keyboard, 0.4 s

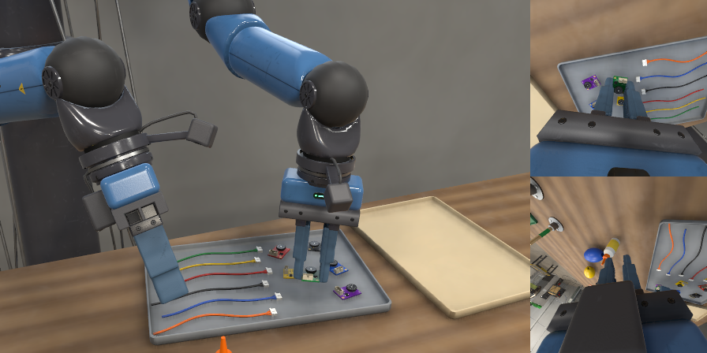R -95 340 487, 36 88 -31, -25 41 88, 17. L 61 407 623, -8 99 -8, -99 -7 12, 21. Base. Camera 455, 0 41 91, 100 -1 0

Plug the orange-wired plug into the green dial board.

R> d55 f8 w38 i10 j9 L> d31 r25 w22 k21 e22 j5 x21
